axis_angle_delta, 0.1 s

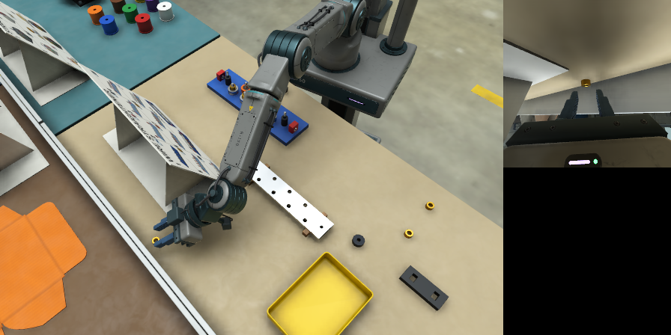R 866 -92 39, 54 -60 -59, 74 67 0, 34. Base. Camera 1035 323 883, -45 -32 -83, -53 85 -4

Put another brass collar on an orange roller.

position: 0.7 -1.7 -0.4; rotation: -0.11 -0.31 0.94 2.1
base: 0.0 0.0 0.0
